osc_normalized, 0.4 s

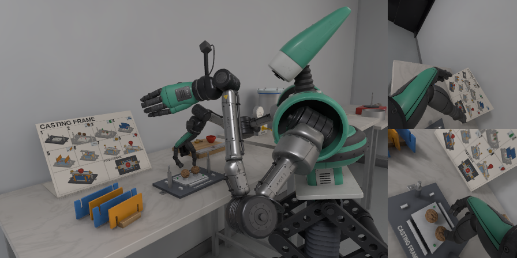R 492 -15 69, -19 1 -98, 98 -4 -19, 44, tips 14 16 124, 24 75 126, 6 75 125, -10 40 66, -22 39 59. L 463 253 373, 68 -70 -23, -69 -71 14, 96, tips 15 12 123, 21 -106 124, 4 -106 125, -13 -107 122, -28 -104 102. Base. Camera 114 1027 455, 31 -93 -21, -95 -30 -4

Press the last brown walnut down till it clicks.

[0.057, -0.171, 0.225, -0.006, -0.013, -0.025, 0.38, -0.004, 0.024, -0.004, 0.000, -0.015, 0.000, 0.000, -0.018, 0.000, 0.000, 0.000, 0.000, 0.000, 0.000, 0.000, 0.000, 0.000, 0.000, 0.000, 0.000, 0.000, -1.00, 0.000, 0.000, 0.000, 0.000, 0.000, 0.000, 0.000, 0.000, 0.000, 0.000, 0.000, 0.000, 0.000, 0.000, 0.000, 0.000, 0.000, 0.000]
